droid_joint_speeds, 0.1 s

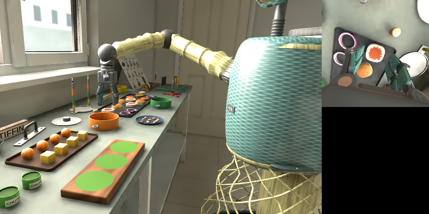R joints 123 54 55 109 106 78 -24, 703 -300 66, 0 -1 -100, 95 -32 0, 67. Torso joints 476. Camera 640 855 331, -17 -95 -24, -99 16 5

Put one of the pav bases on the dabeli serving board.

[-0.09, 0.01, -0.06, 0.04, -0.10, -0.13, 0.03, 0.40, -0.001]
